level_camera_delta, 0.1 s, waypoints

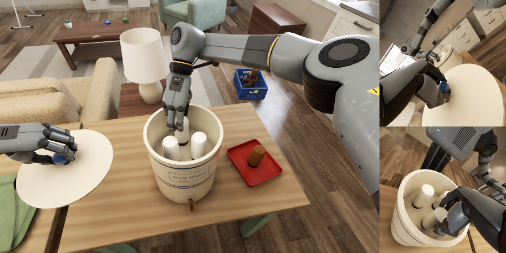R -25 406 379, 0 100 0, -31 0 -95, 47, tips 17 15 124, 26 77 125, 6 78 125, -14 43 56. L -314 389 237, 26 95 17, -91 30 -28, 25, tips 17 -26 123, 25 -67 125, 6 -67 124, -14 -62 121. Camera 679, 0 76 65, 100 0 0

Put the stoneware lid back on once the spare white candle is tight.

R498500498500421499503t500499500i500502500m500502500r500499505 L499498500500500501486t503475492i498521492m500511496r500500500
